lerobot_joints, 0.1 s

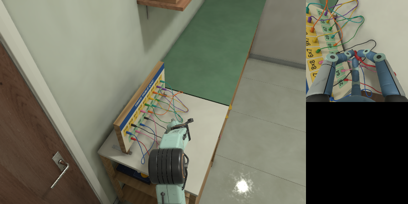R joints 70 21 111 83 19 98, 238 -559 156, 40 -53 -74, -35 66 -66, 10, tips 0 -16 147, 12 2 145, -11 1 143. Torso joints 193. Base. Camera -64 139 1198, 34 -59 -73, -89 -45 -6
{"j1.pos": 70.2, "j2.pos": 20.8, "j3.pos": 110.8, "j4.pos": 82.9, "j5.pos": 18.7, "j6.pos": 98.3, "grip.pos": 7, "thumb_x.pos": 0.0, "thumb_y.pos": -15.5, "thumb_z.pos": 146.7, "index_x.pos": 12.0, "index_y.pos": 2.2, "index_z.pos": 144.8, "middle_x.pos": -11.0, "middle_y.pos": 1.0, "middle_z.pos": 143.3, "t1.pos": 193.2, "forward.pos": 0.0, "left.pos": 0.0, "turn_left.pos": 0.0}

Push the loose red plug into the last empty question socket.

{"j1.pos": 71.5, "j2.pos": 20.9, "j3.pos": 108.7, "j4.pos": 78.4, "j5.pos": 26.6, "j6.pos": 95.5, "grip.pos": 0, "thumb_x.pos": 0.0, "thumb_y.pos": -15.2, "thumb_z.pos": 146.6, "index_x.pos": -3.9, "index_y.pos": -0.5, "index_z.pos": 137.0, "middle_x.pos": 3.6, "middle_y.pos": -0.3, "middle_z.pos": 136.3, "t1.pos": 193.1, "forward.pos": 0.2, "left.pos": 0.0, "turn_left.pos": 0.0}
